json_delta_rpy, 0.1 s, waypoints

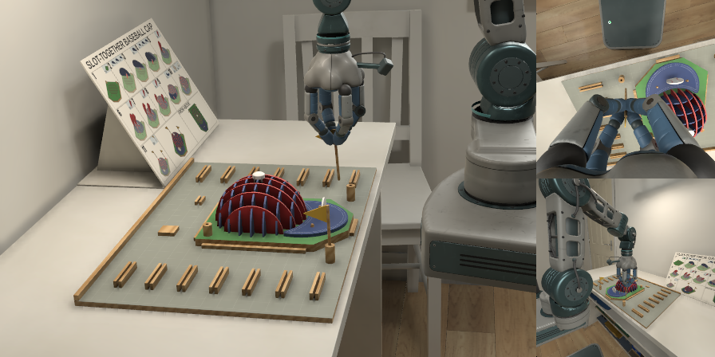R 380 -58 901, -1 0 -100, 73 69 -1, 1, tips 0 -8 157, 9 0 157, 0 12 158, -11 0 158. Base. Camera -162 1407 1426, 39 -84 -36, -91 -41 -5

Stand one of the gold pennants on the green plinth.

{"arm": {"position": {"x": 21.0, "y": 9.3, "z": 0.9}, "rotation": {"roll": 0.2, "pitch": -0.5, "yaw": -9.5}, "thumb": {"thumb_x": 0.0, "thumb_y": 5.4, "thumb_z": -2.9}, "index": {"index_x": -7.0, "index_y": 0.0, "index_z": -3.5}, "middle": {"middle_x": 0.0, "middle_y": -14.0, "middle_z": -7.5}, "ring": {"ring_x": 13.5, "ring_y": 0.0, "ring_z": -7.5}}}
